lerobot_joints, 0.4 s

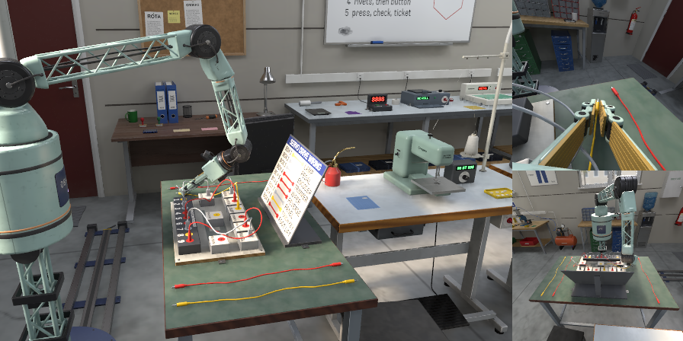R joints -17 77 89 38 63 11, 559 361 826, -71 35 -61, 45 89 0, 9. Torso joints 346. Base. Camera 489 -1459 1556, 20 92 -34, 98 -21 0
{"j1.pos": -17.5, "j2.pos": 76.9, "j3.pos": 88.6, "j4.pos": 37.9, "j5.pos": 63.2, "j6.pos": 11.3, "grip.pos": 5, "t1.pos": 346.0, "forward.pos": 0.0, "left.pos": 0.0, "turn_left.pos": 0.0}

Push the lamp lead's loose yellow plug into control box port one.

{"j1.pos": -17.4, "j2.pos": 74.4, "j3.pos": 90.9, "j4.pos": 38.2, "j5.pos": 62.7, "j6.pos": 11.4, "grip.pos": 0, "t1.pos": 346.1, "forward.pos": -0.1, "left.pos": 0.0, "turn_left.pos": 0.0}
